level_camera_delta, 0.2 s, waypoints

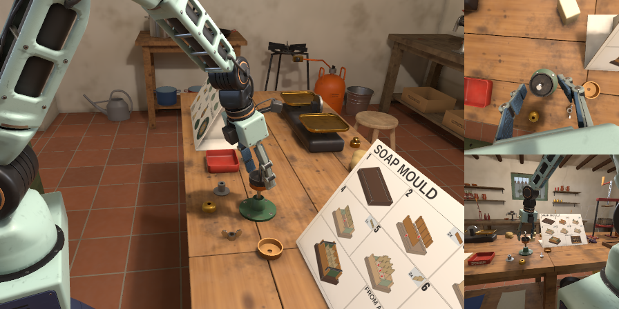R 80 460 759, 29 94 16, 49 0 -87, 79. Camera 577, 1 47 88, 100 -3 0

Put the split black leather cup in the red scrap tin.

R500502500500500500460
